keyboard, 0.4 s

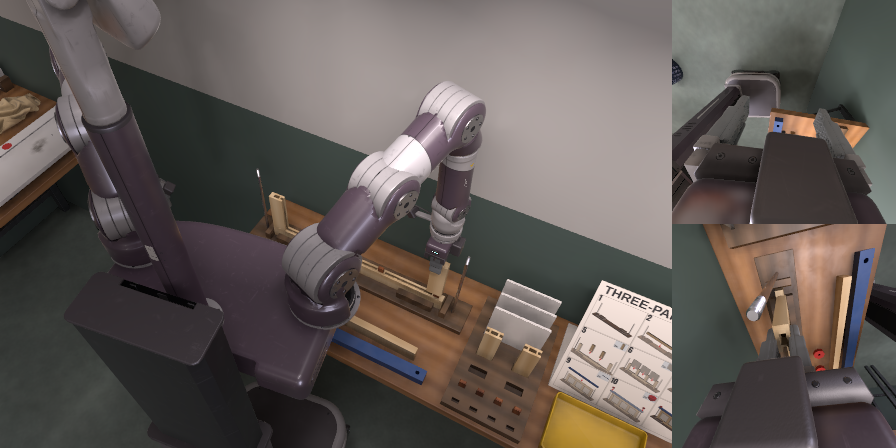R 225 1074 732, 1 100 0, -49 1 -87, 18. L -493 1073 891, 0 100 -1, 49 1 87, 94. Base. Camera 1276, -1 78 62, 100 2 0

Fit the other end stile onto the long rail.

R> d2 f1 x18
